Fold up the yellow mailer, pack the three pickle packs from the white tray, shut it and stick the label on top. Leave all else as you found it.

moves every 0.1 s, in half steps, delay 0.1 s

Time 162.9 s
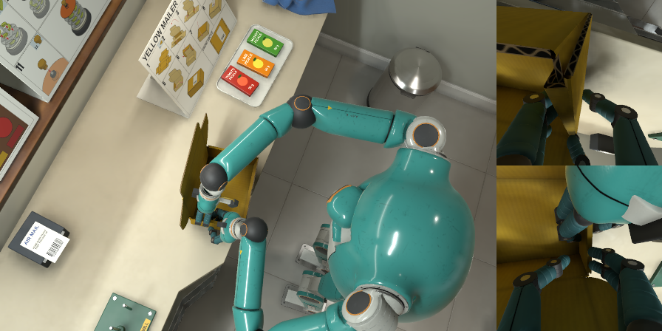C570 R499871342490598486480484403027t500477646i512521646m488522646e563812396 L506886334454585524478516404005t500512644i512490645m488489645e534853247

R501520503 L498508499m500508497
R501512505
R501504505i500504503 Lt500495498
R501504505
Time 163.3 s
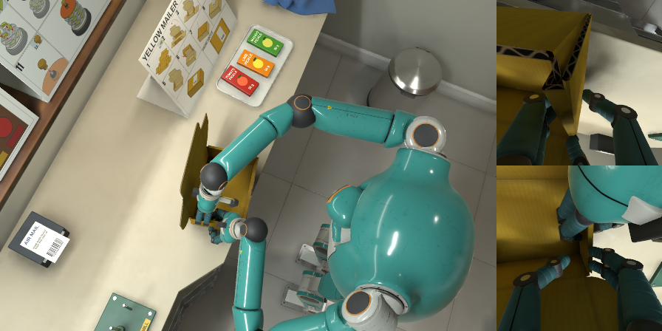C570 R500870342491599486480485403027t500477646i512523648m488522646e563812397 L506886334454586524478516404005t500511644i512490646m488489646e534853247

R500506504i500503501
R500508504
R501510503i500501500
R501514503
R499520502i500499499
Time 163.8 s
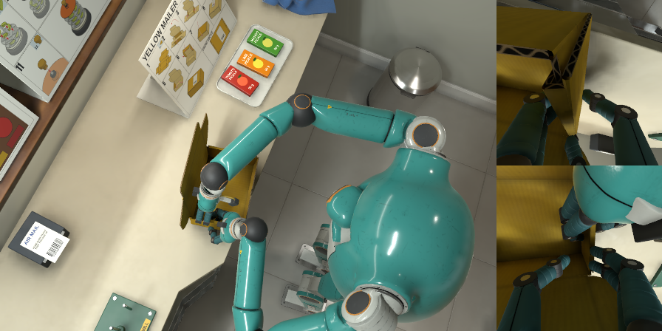C570 R500870343490599487480485403028t500477646i512524648m488522646e563812397 L506886334454586524478516404005t500512644i512490646m488489646e534853247

R501526503
R501532503
Ri500499500
R501530505504500498500i500498501m500501502
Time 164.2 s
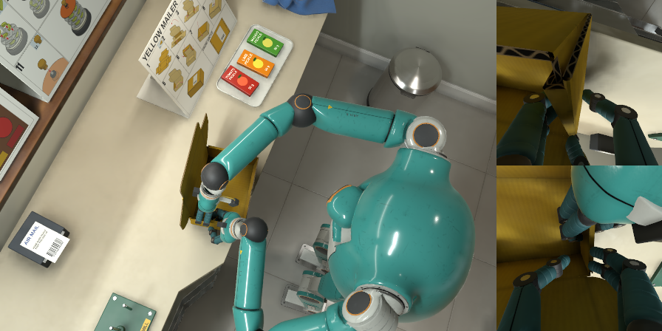C570 R500871342489598486480484403027t500477646i512523646m488520645e564812397 L506886334454585524478515404005t500512644i512490646m488489646e534853247

Rm500502502
Rm500502503
Ri500498501m500503503
R501530505 L498508499498500499500
R501532505 L498510499496500500500
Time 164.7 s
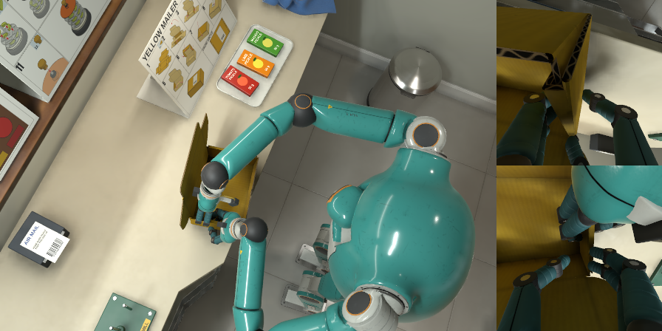C570 R500871342489598485481483403027t500477646i512523646m488520645e564812398 L506886334454585524478515404005t500511644i512490646m488489646e534853247

R501534505i500497501m500504503 L498512499493498500500
Rm500504504 L498512499491498499500
hold
R501536505m500505504 L498510499
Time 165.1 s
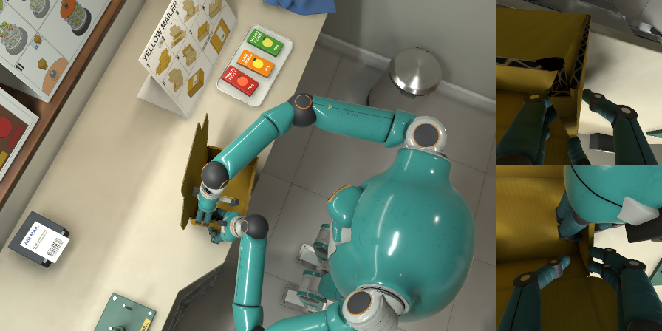C570 R500871342489598485481483403027t500477646i512523646m488520645e564813398 L506886334453586520479511403005t500511644i512490646m488489645e533853249

Ri500497501m500506504 L498510499498500499500
hold
R500534507m500507504 Lt500493497i500505498
R500522507m500508504 L498506499t500490496i500507497m500511496
R500510507i500497501m500508505 L498504499t500492497i500506498m500508497
R500502504m500508504 L498502499501500498500t500498499i500502499m500503499
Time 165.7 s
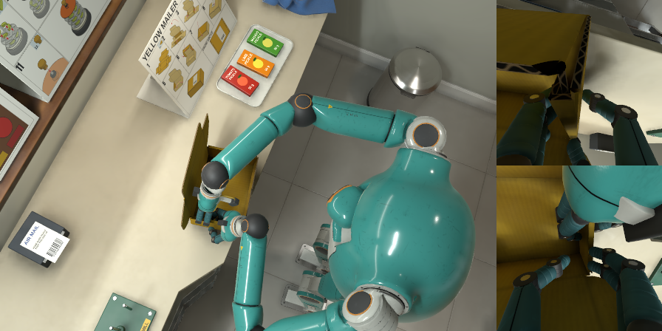C570 R500870342490598485480483403028t500477646i512523647m488521646e563812398 L506886334453586520478511403004t500511644i512490646m488489645e533853250

R501494503i500495499 L498500499504500498500t500501500i500499500m500499500
R500488500i500494499 L498498499508500498500t500503500i500498500m500498500
R500482500i500494498m500497498e499480497 L499496497510500499500t500501500i500499500m500500499
R502486501i500500499m500495497 L501498498511500497500t500501500i500499500m500499500
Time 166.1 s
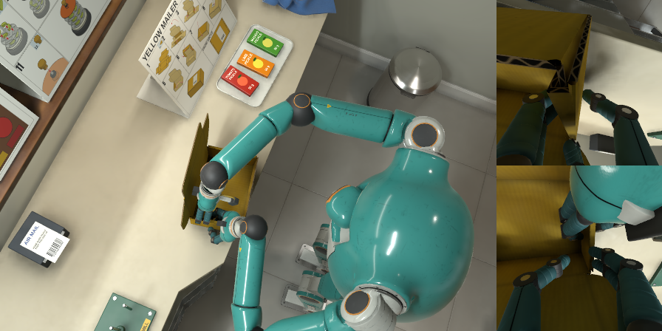C570 R500867343490599487480486403028t500477646i512519647m488527650e563810398 L506886334454586524478516404009t500514644i512488646m488487646e534853247

R502492501i500502499m500495497 L499498497511500497500t500503500i500496500m500496500
R500498500i500503500 Lt500504500
Li500496500
Lt500502501
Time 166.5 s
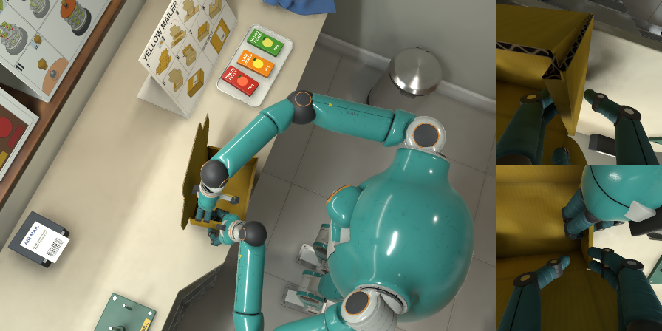C570 R500866343490599488480486403027t500477646i512521647m488522647e563808398 L506885334455585528479521405015t500517644i512485646m488484646e535854244

Lt500502501i500498501m500498501
Li500498501
hold
L503504499t500501500i500499500
R500506500 L504506500
hold
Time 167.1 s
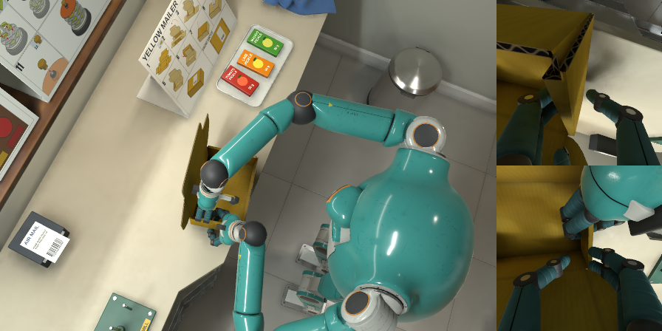C570 R500866343490599488480486403027t500477646i512521647m488522647e563808397 L506885334455585528479521405021t500519645i512482647m488482647e535854244

hold
hold
R517498538500500507500t500499500i500502500m500501500
R530494577501502514500t500497500i500503500m500503500
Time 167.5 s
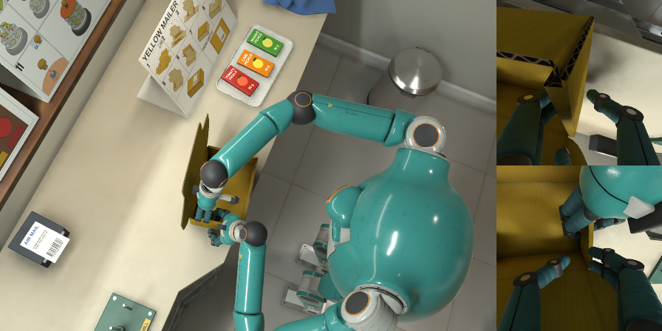C570 R500866343490599488481486403027t500477646i512521647m488522647e564809402 L506885334455585528479521405021t500520645i512482647m488482647e535854244

R535494596500504516500
R535498593501504514500i500502500
R537500590502502515500e562496591 L498500499502504501500
R538502591502502515500t500499500i500501500m500501500e568494588 L497500498503508499500i500501500m500501500
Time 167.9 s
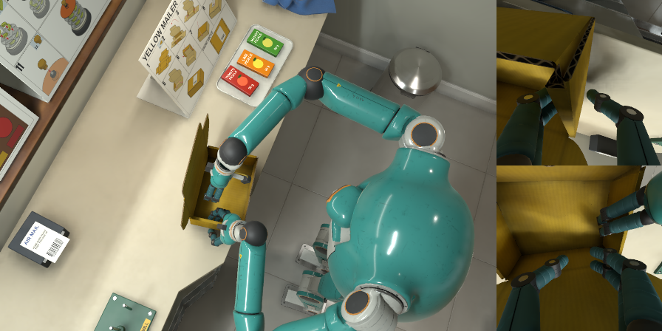C570 R507865364477597489480484403032t500474646i512524647m488524647e576809424 L506885334455585529478521405021t500520645i512482647m488482647e535854244

R545506600504502516500e578496587 L497498498504510500500m500501500
R546512598505502515500i500501500m500501500 L495498497503510502500
R538510584506504518500 L494494499503510502500t500499500
R528514566504504516500t500501500i500499500m500499500 L494496499503512502500t500501500
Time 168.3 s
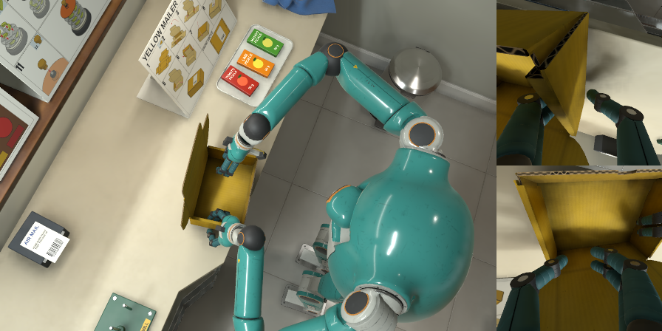C570 R516866384465593493480485403034t500474646i512525647m488525647e593808440 L505884334457583534471523407020t500520645i512482647m488483646e535852240

R514522539502502515500 Lt500497499i500503499m500503499
R500532516500502516500t500503500i500497500m500497500 L500500500502504501500t500498500i500501500m500501500
R495548504497504517500t500504499i500497499m500497499 L500500500t500497499i500502499m500502499
R495556501495504516500t500504500i500497500m500497500 Lt500499501i500501501m500501501
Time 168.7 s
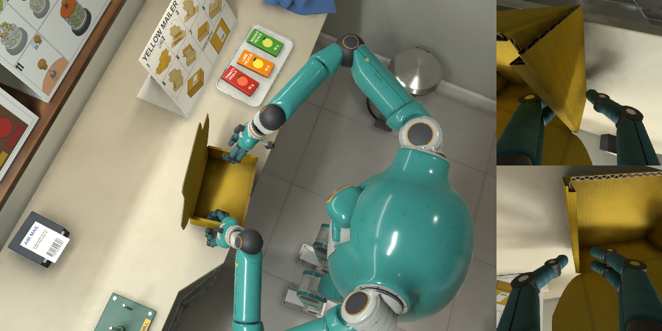C570 R518871392453588495480484403030t500476646i512523647m488523647e601813445 L505884334458582538466524409017t500518645i512484646m488484646e535852238

R496550500494502513500t500504499i500497500m500497500 Lt500498500i500502500m500502500
R498536499495500511500t500508497i500494498m500494498 Lt500499501
R500522500498496508500t500501500i500499500m500499500 Lt500497499i500503499m500502499
R500516500499494502500t500505499i500496499m500496499 Lt500494497i500505498m500505498
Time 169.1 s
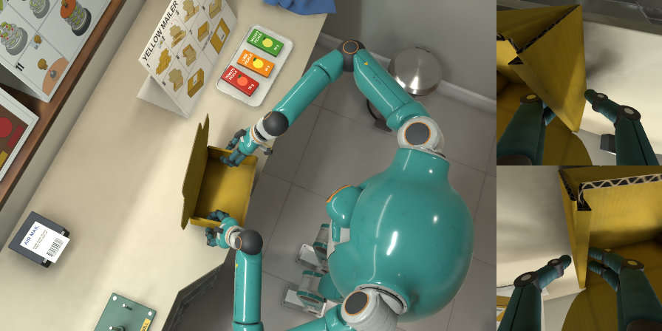C570 R517880392445583492481479404019t500482644i512519646m488519645e604820445 L505884334457582538466524409013t500516645i512485646m488486646e535852238

R499512502498494499500t500500502i500499501m500499501 Lt500499500i500501500m500501500
R500510500497492501500t500502501i500497501m500497501 Lt500496499i500503499m500503499
R500508500499492502500t500502501i500497501m500497501 Lt500488496i500509497m500509497
R501508503500494500500t500504500i500496500m500496500 Lt500481491i500515494m500515494
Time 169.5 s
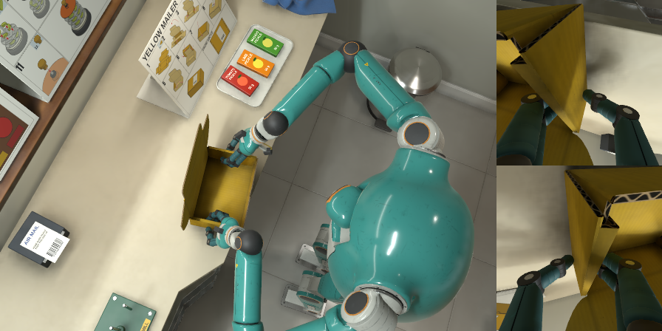C570 R517883392445583488486478404016t500484645i512517647m488517646e605820446 L505884333457582538466524409008t500513644i512488646m488488646e535852238

R501506503498494499500t500504500i500495500m500495500
R500506500497492501500t500504498i500497499m500497499 Lt500482491i500515494m500515494
R500504500497492501500t500510495i500493497m500493497
R501504498498494499500t500516491i500488494m500488494 L502500501500502500500i500514494m500514494
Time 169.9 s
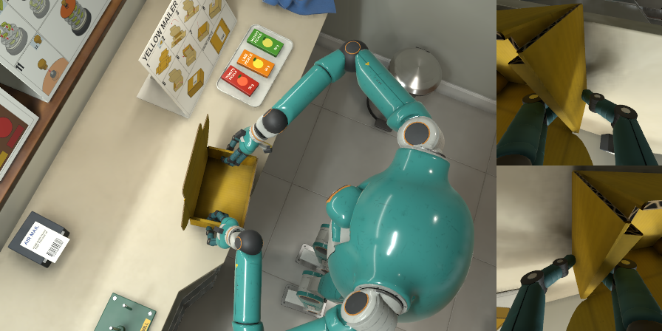C570 R517884392445582485492477403008t500487645i512512646m488512646e606820446 L505884333457582538466524409004t500511644i512490645m488489645e535852238

R501502498498500499500t500518491i500487494m500487494 L499500502500506500500
R505500496499508502500i500486494m500487494 L496500502501512498500
R512500496499514502500t500517492 L490500505501516498500
R518500494500516500500 L483500508500518500500
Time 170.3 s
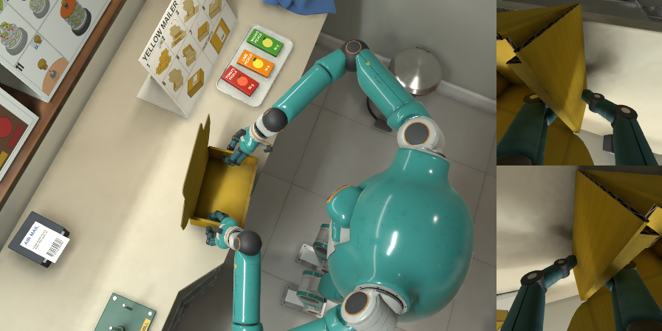C570 R518884392445582486489476404004t500489643i512511645m488511645e607821446 L504884334460583540461524411004t500511644i512489646m488490645e535850237

R523500493498518499500 L479502511500518500500
R524500491498518499500 L478502510500518500500
R515500495 L486500508
R504500498500504500500
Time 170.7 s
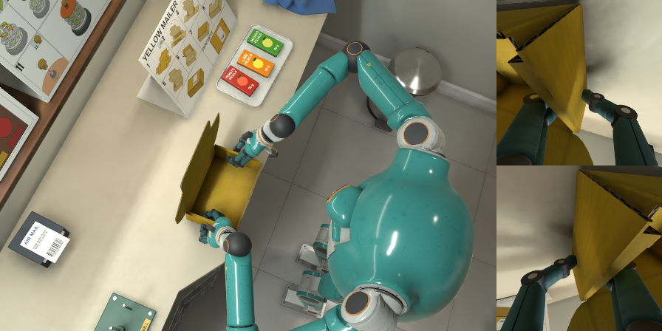C570 R522884391444582492477476406004t500490643i512511645m488511645e608823447 L500884336465583544450524417004t500511644i512490645m488490645e533847237

hold
hold
B501500500
B507500500
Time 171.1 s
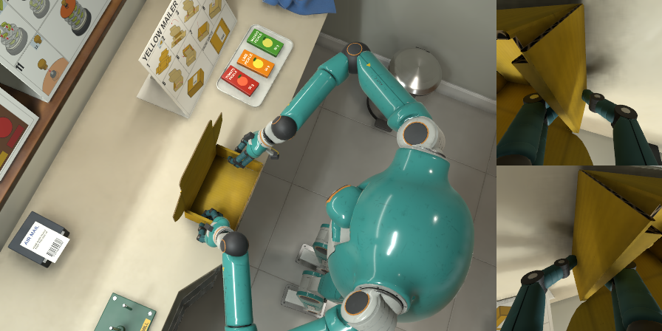C570 R522884392444582493476476406004t500490643i512511645m488511645e608823447 L500884336465583545450524417004t500511644i512490645m488490645e533847237

B516500500
B520500500
L493504503501502498500 B513500500
hold
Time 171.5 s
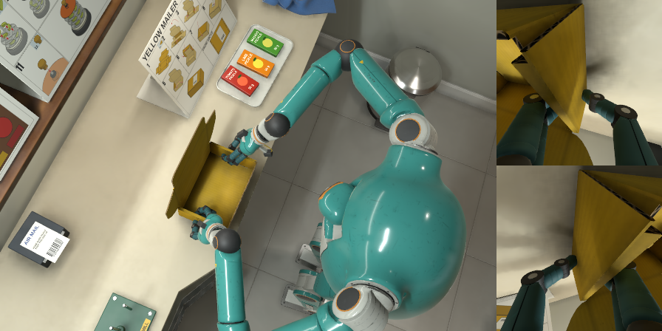C570 R515884394444582493476476406004t500490643i512511645m488511645e602823449 L492884339466583545450524417004t500511644i512490645m488490645e527847239

L509500496
hold
hold
hold
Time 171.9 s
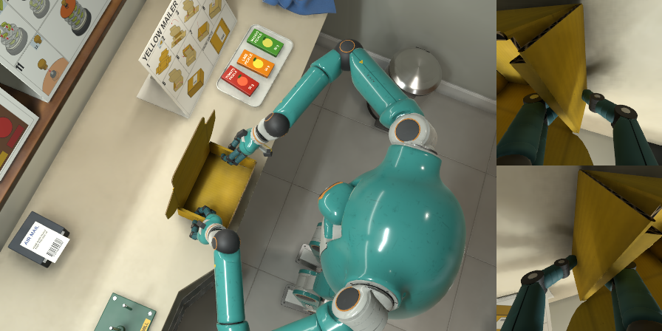C570 R516884394444582493476476406004t500490643i512511645m488511645e602823449 L494884338466582545449524417004t500511644i512490645m488490645e527847239

hold
R501500498
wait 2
R500500500 L500500500t500484492i500512495m500512495
Lt500486494i500511496m500510496
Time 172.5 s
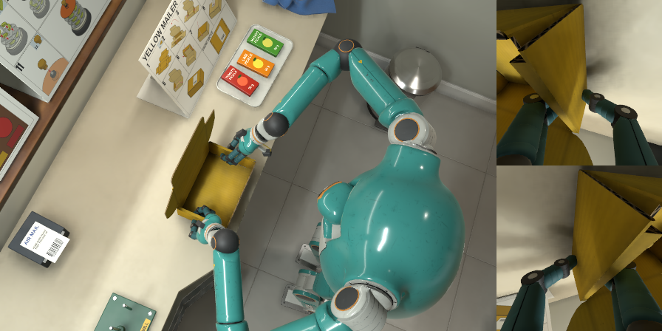C570 R517884394444582493476476406004t500490643i512511645m488511645e602823449 L494884338466582545449524417005t500511644i512489646m488489646e527847239

Rt500514494i500488495m500489496 Lt500492497i500506498m500506498
Rt500512495i500489495m500490496 Lt500499500i500501500m500501500
Rt500507497i500494497m500495498 L500498500500498500500t500501500i500499500m500499500
Rt500501500i500499500m500499500 L500498500498496499500t500502499i500498499m500498499
R500500500t500499500i500501500m500501500 L499496502497492498500t500499499i500501499m500501499
R500498500501502498500 L502492501495490497500t500500499i500499500m500499500
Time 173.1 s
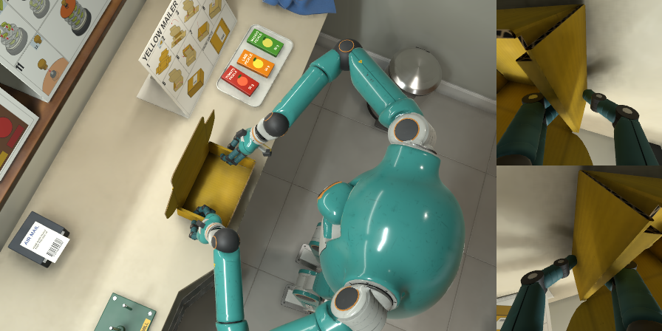C570 R517884394444582493476476406007t500488644i512512646m488512646e602823449 L494883338465583543452524415009t500514644i512488646m488487645e527847240

R500498500501504498500 L502488501495488497500t500507500i500493500m500492500
R499496497500506496500t500499499i500501499m500501499 L502484501495488497500t500510501i500492501m500490501
R501494498500508496500t500497499i500503499m500503499 L503482499493488496500t500509501i500492500
R501490498500508496500t500497499m500504499 L504482500491492492500t500506501i500493501m500494501
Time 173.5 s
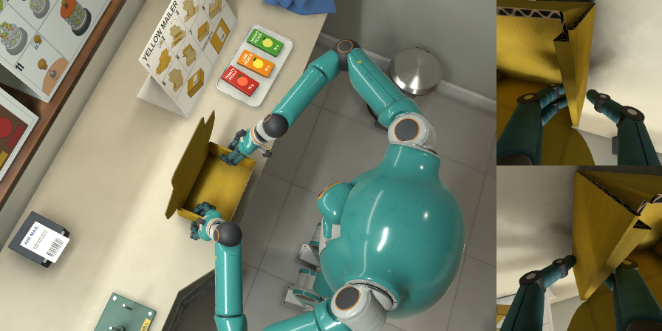C570 R517883394446584496472477407010t500486643i512514645m488514645e601823448 L495880338464586536461521411025t500522645i512481646m488479646e524846244

R502490497500508496500t500495500i500505500m500505500 L504478500489498491500t500506500i500492500m500494500
R500488496500508496500t500495501i500505501m500504501 L505472499487502490500t500505500
R502488497501508494500t500493502i500506502m500506502 L505466499487502487500t500506500i500494500m500494500
R502488497501508494500i500505501 L507462500487502487500
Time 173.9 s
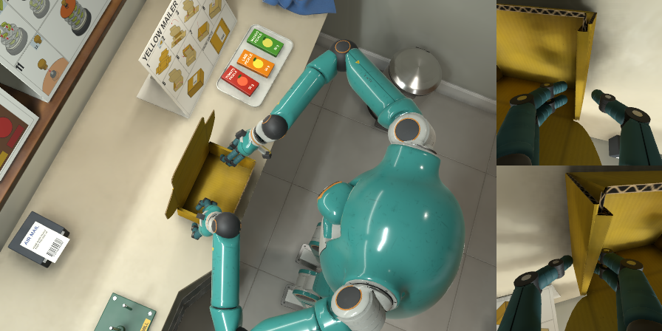C570 R517881393449586499465478409022t500480644i512520646m488519646e598822447 L496874338471591529462517409038t500529645i512473646m488473646e520841249

R503486499501506494500t500494501i500505501m500505501 L508462498487502487500t500505500i500494500m500494500
R503484499501502491500 L509464496487502487500
R504478498500500488500t500495500i500504500m500504500 L506464494492496483500t500505500i500495500m500495500
R505476496501498487500 L502468492500480472500e489474507
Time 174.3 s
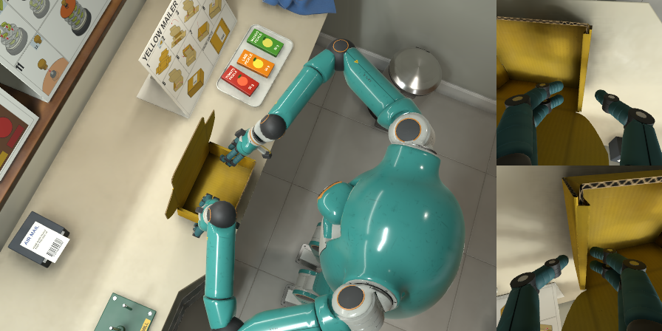C570 R518877392454589501462481410033t500474645i512525647m488524647e595819446 L498866337481596521464513408049t500534645i512467646m488467647e516836254

R505474496501498487500t500496500i500504500m500504500 L496472484508462463500t500504500i500497500m500497500e491474488
R505472496500498488500 L488472469515448455500
R504472498500498488500t500496500i500504500m500504500 L484474457520442451500t500503500i500497500m500497500
R505470499500498488500 L479474450521440450500
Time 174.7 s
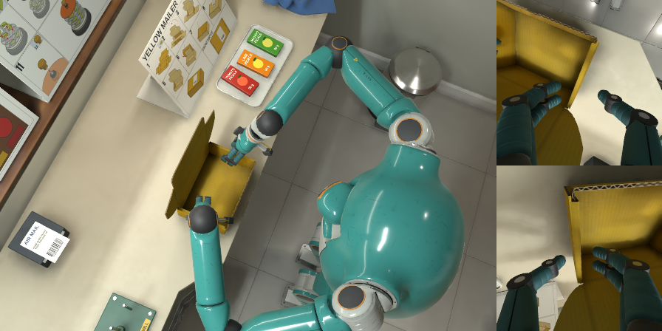C570 R519870392463593500462485409042t500469645i512529647m488529647e593814446 L496859330506595531511530405057t500538645i512464646m488464646e517833249

R504474498500498488500t500497500i500504500m500504500 L476476443521438450500t500502500i500497500m500497500
R503478499501498487500 L475478441521438450500
R503482499501498487500t500497500i500504500m500504500 L475478441520440451500t500503500i500497500m500497500
R502486501500500488500 L477478446520440451500
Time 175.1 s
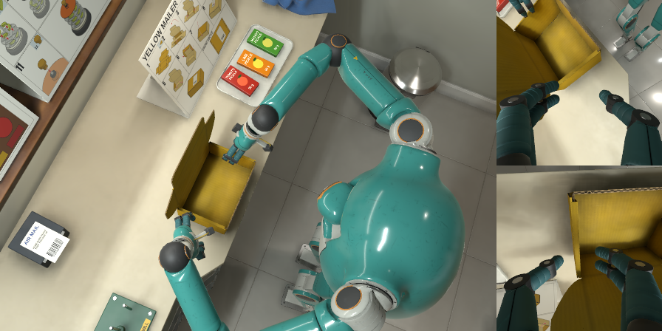C570 R521866391472596500462489408049t500466645i512533647m488533647e590810444 L491854318521583552563530428062t500540645i512461646m488461646e522837237

R505490510501500487500t500496500i500504500m500504500 L480480455519440449500t500503500i500497500m500497500
R512492526500502484500 L486480468519440449500
R518494544500504484500t500496500i500504500m500504500 L491478480513442447500
R526496560499504486500 L495476492498450442500
